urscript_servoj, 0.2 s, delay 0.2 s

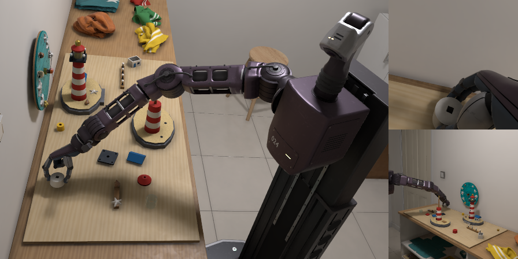R joints 74 40 -116 48 92 -9 60, 666 -315 55, 26 42 -87, 86 -52 0, 37, tips 13 13 105, 20 63 105, 5 64 105, -8 34 48, -18 34 44. Torso joints 717. Base. Camera 810 556 1032, -44 -63 -64, -88 44 17
servoj([1.2972, 0.6995, -2.0285, 0.8377, 1.6006, -0.1643, 1.0532])
rq_move(137)
set_thumb([0.013, 0.013, 0.105])
set_index([0.020, 0.063, 0.105])
set_middle([0.005, 0.064, 0.105])
set_ring([-0.008, 0.034, 0.048])
set_little([-0.018, 0.034, 0.044])
set_torso([0.717])
set_base([0.000, 0.000, 0.0000])

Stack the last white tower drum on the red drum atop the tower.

servoj([1.3606, 0.9489, -1.8458, 1.3229, 0.7826, -0.4843, 1.8148])
rq_move(184)
set_thumb([0.014, 0.025, 0.103])
set_index([0.019, 0.059, 0.105])
set_middle([0.005, 0.059, 0.104])
set_little([-0.018, 0.035, 0.043])
set_base([0.000, 0.000, 0.0003])
